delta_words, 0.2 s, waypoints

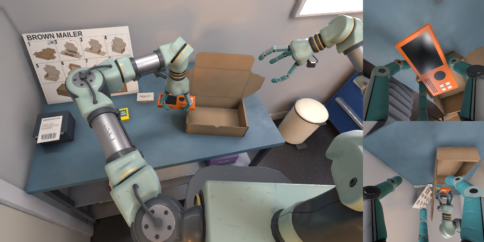R 375 504 647, -63 76 18, -50 -22 -84, 100, tips 0 -58 147, 50 29 147, -50 29 147. L 6 616 531, 0 100 -1, 6 1 100, 70, tips 0 57 146, 31 -19 145, -30 -19 146. Base. Camera 1544, 4 81 59, 100 -4 0

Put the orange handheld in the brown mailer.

R right 0 open 1t500499500i500500500m500500500 L right 83 up 1 away 11 tipaway 0 close 15t500480498i499512498m502514498
